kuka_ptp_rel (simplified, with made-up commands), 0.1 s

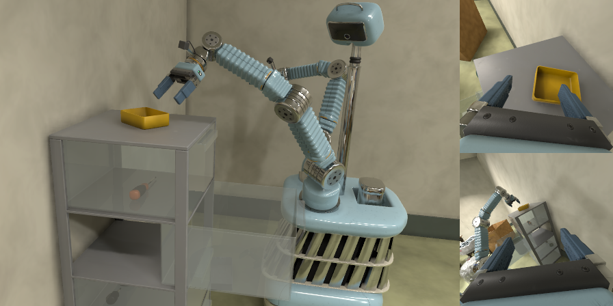R joints 5 -17 -29 108 60 89 87, 365 -308 944, 50 86 -7, 84 -50 -19, 94. L joints 41 23 69 58 92 -89 53, 570 495 975, 45 61 -65, 81 -59 1, 94. Torso joints 251. Camera 198 1678 1175, 14 -95 -29, -99 -16 4

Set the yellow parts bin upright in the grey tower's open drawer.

L: PTP_REL {A1 -0.37, A2 0.52, A3 0.53, A4 -0.44, A5 0.17, A6 -1.22, A7 -0.41}
